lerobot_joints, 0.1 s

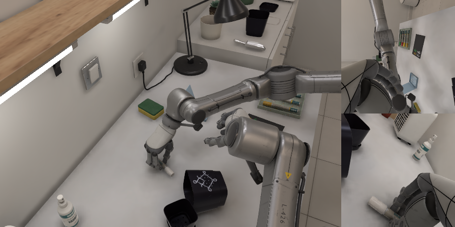R joints 72 16 -60 61 77 -55 -14, 764 86 766, 0 0 -100, 41 91 0, 11, tips 16 36 134, 26 63 135, 7 62 135, -12 46 60. L joints 53 63 -26 137 82 -63 -41, 568 127 1027, 69 -17 -70, 27 96 4, 45, tips 14 -21 134, 26 -81 135, 7 -81 135, -11 -43 72. Torso joints 590. Camera 423 674 1608, 33 -66 -67, -90 -43 -3
{"right_j1.pos": 72.1, "right_j2.pos": 16.4, "right_j3.pos": -60.3, "right_j4.pos": 61.0, "right_j5.pos": 77.2, "right_j6.pos": -55.1, "right_j7.pos": -13.8, "right_grip.pos": 10, "right_thumb_x.pos": 16.1, "right_thumb_y.pos": 35.6, "right_thumb_z.pos": 134.0, "right_index_x.pos": 25.8, "right_index_y.pos": 62.6, "right_index_z.pos": 135.4, "right_middle_x.pos": 6.9, "right_middle_y.pos": 62.1, "right_middle_z.pos": 135.5, "right_ring_x.pos": -11.6, "right_ring_y.pos": 46.3, "right_ring_z.pos": 60.1, "left_j1.pos": 52.8, "left_j2.pos": 62.9, "left_j3.pos": -26.3, "left_j4.pos": 136.7, "left_j5.pos": 82.3, "left_j6.pos": -63.2, "left_j7.pos": -41.0, "left_grip.pos": 43, "left_thumb_x.pos": 13.7, "left_thumb_y.pos": -20.5, "left_thumb_z.pos": 133.9, "left_index_x.pos": 25.7, "left_index_y.pos": -81.0, "left_index_z.pos": 135.4, "left_middle_x.pos": 6.7, "left_middle_y.pos": -81.4, "left_middle_z.pos": 135.3, "left_ring_x.pos": -11.1, "left_ring_y.pos": -43.5, "left_ring_z.pos": 71.5, "t1.pos": 590.0}

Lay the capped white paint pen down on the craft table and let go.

{"right_j1.pos": 72.1, "right_j2.pos": 16.4, "right_j3.pos": -60.3, "right_j4.pos": 61.0, "right_j5.pos": 77.2, "right_j6.pos": -55.1, "right_j7.pos": -13.8, "right_grip.pos": 8, "right_thumb_x.pos": 16.1, "right_thumb_y.pos": 34.6, "right_thumb_z.pos": 134.0, "right_index_x.pos": 25.8, "right_index_y.pos": 63.6, "right_index_z.pos": 135.4, "right_middle_x.pos": 8.0, "right_middle_y.pos": 62.1, "right_middle_z.pos": 135.5, "right_ring_x.pos": -11.1, "right_ring_y.pos": 46.1, "right_ring_z.pos": 60.3, "left_j1.pos": 52.8, "left_j2.pos": 62.9, "left_j3.pos": -26.3, "left_j4.pos": 136.7, "left_j5.pos": 82.3, "left_j6.pos": -63.2, "left_j7.pos": -41.0, "left_grip.pos": 44, "left_thumb_x.pos": 13.5, "left_thumb_y.pos": -20.3, "left_thumb_z.pos": 134.6, "left_index_x.pos": 25.7, "left_index_y.pos": -80.9, "left_index_z.pos": 135.4, "left_middle_x.pos": 6.8, "left_middle_y.pos": -81.5, "left_middle_z.pos": 135.3, "left_ring_x.pos": -11.0, "left_ring_y.pos": -43.5, "left_ring_z.pos": 71.6, "t1.pos": 589.9}
